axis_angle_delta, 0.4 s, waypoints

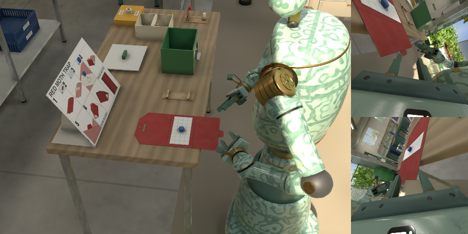R 298 -47 39, 44 86 -25, 52 -47 -71, 47. L 224 130 41, 55 -80 -25, -47 -54 70, 40. Base. Camera -34 1277 1201, 29 -69 -67, -93 -37 -2

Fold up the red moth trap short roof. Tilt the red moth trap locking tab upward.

right position: 0.2 0.2 -1.7; rotation: 0.70 0.70 -0.15 19.7; gripper: 4.4
left position: 0.0 -0.5 -1.8; rotation: -0.79 0.61 0.11 21.1
base: 0.0 0.0 0.0
